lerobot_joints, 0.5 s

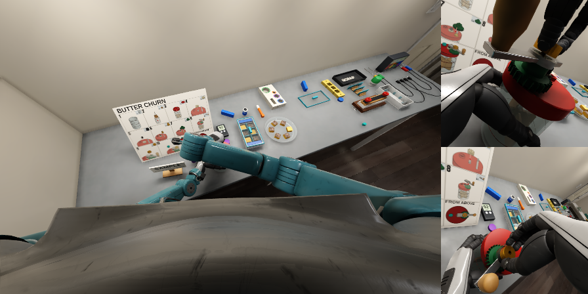R joints 34 -2 -72 90 -5 -114 102, 371 8 196, 0 0 -100, 78 -62 0, 23, tips 13 25 125, 24 63 126, 6 64 125. L joints 10 14 -60 63 65 22 37, 392 -11 78, 30 -88 -37, -95 -32 0, 96, tips 15 13 122, 21 -102 125, 4 -98 126. Torso joints 583. Base. Head -3 61. Camera 79 -3 742, 49 -2 -87, -5 -100 0
{"right_j1.pos": 34.0, "right_j2.pos": -1.7, "right_j3.pos": -71.7, "right_j4.pos": 90.4, "right_j5.pos": -4.9, "right_j6.pos": -113.7, "right_j7.pos": 102.4, "right_grip.pos": 24, "right_thumb_x.pos": 13.4, "right_thumb_y.pos": 25.1, "right_thumb_z.pos": 124.6, "right_index_x.pos": 23.9, "right_index_y.pos": 63.0, "right_index_z.pos": 125.7, "right_middle_x.pos": 6.4, "right_middle_y.pos": 64.0, "right_middle_z.pos": 124.8, "left_j1.pos": 9.6, "left_j2.pos": 14.3, "left_j3.pos": -59.5, "left_j4.pos": 63.0, "left_j5.pos": 65.4, "left_j6.pos": 22.1, "left_j7.pos": 36.7, "left_grip.pos": 100, "left_thumb_x.pos": 14.7, "left_thumb_y.pos": 12.8, "left_thumb_z.pos": 122.4, "left_index_x.pos": 20.7, "left_index_y.pos": -102.1, "left_index_z.pos": 125.4, "left_middle_x.pos": 4.2, "left_middle_y.pos": -98.1, "left_middle_z.pos": 125.9, "t1.pos": 582.9, "forward.pos": 0.0, "left.pos": 0.0, "turn_left.pos": 0.0, "pan.pos": -2.7, "tilt.pos": 60.8}

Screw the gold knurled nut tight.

{"right_j1.pos": 39.6, "right_j2.pos": 13.1, "right_j3.pos": -79.0, "right_j4.pos": 105.3, "right_j5.pos": 4.7, "right_j6.pos": -92.3, "right_j7.pos": 78.7, "right_grip.pos": 33, "right_thumb_x.pos": 14.9, "right_thumb_y.pos": 22.3, "right_thumb_z.pos": 123.6, "right_index_x.pos": 23.9, "right_index_y.pos": 68.3, "right_index_z.pos": 125.6, "right_middle_x.pos": 6.4, "right_middle_y.pos": 68.3, "right_middle_z.pos": 124.8, "left_j1.pos": 9.5, "left_j2.pos": 14.2, "left_j3.pos": -59.5, "left_j4.pos": 62.9, "left_j5.pos": 65.3, "left_j6.pos": 22.4, "left_j7.pos": 36.6, "left_grip.pos": 86, "left_thumb_x.pos": 13.4, "left_thumb_y.pos": -3.8, "left_thumb_z.pos": 125.6, "left_index_x.pos": 20.8, "left_index_y.pos": -87.7, "left_index_z.pos": 128.9, "left_middle_x.pos": 4.1, "left_middle_y.pos": -87.5, "left_middle_z.pos": 126.2, "t1.pos": 583.2, "forward.pos": 0.0, "left.pos": -0.1, "turn_left.pos": 0.0, "pan.pos": -2.6, "tilt.pos": 60.8}
